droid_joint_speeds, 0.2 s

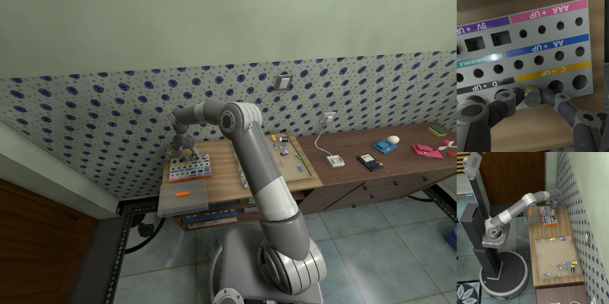R joints -24 56 29 72 -41 71 -57, 547 449 912, -10 4 -99, 0 100 4, 24, tips 0 -25 176, 30 113 166, 0 22 179, -30 113 166. Torso joints 788. Base. Camera 16 162 1651, 62 4 -78, 7 -100 0

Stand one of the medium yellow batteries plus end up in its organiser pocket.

[0.00, 0.00, 0.00, 0.00, 0.00, 0.00, 0.00, 0.83, 0.000, 0.000, 0.000, 0.000, 0.000, 0.000, 0.000, 0.006, 0.001, 0.000, 0.000, 0.000, 0.000, 0.000, 0.000, 0.00]
